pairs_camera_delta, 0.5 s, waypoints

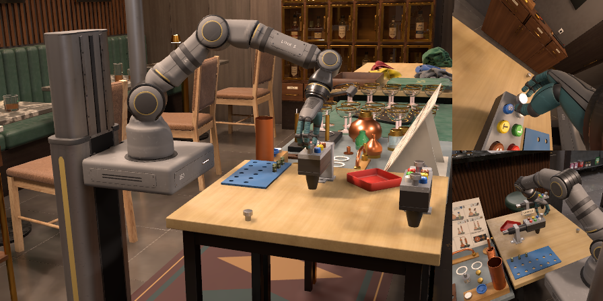R 213 -19 1426, 3 97 26, -65 21 -73, 27, tips 13 19 105, 20 60 105, 5 58 105. Base. Camera 488, -3 -97 -25

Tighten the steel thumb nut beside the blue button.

position x=+0 y=-7 z=-3 rotation rx=-1.4 ry=-45.5 rz=-11.9 grip=-1 thumb thumb_x=+0 thumb_y=+0 thumb_z=+0 index index_x=+0 index_y=+0 index_z=+0 middle middle_x=+0 middle_y=+0 middle_z=+0
